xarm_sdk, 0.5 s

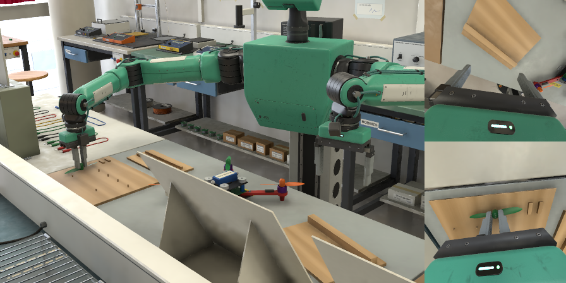R 601 -526 29, 0 -1 -100, -99 16 0, 15. L 564 382 171, 0 0 -100, -3 -100 0, 110. Base. Camera 1688 825 680, -76 -56 -33, -58 81 -4
right.set_servo_cartesian([600.7, -526.5, 28.5, 180.0, -0.3, -99.0])
right.set_gripper_position(115)
left.set_servo_cartesian([564.3, 382.3, 171.1, -179.7, 0.0, -2.0])
left.set_gripper_position(850)
base.move(0.0, 0.0, 0.0)

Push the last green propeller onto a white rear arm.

right.set_servo_cartesian([601.5, -521.1, 54.0, 180.0, -0.3, -98.5])
right.set_gripper_position(0)
left.set_servo_cartesian([564.2, 382.2, 171.2, -179.8, 0.0, -2.0])
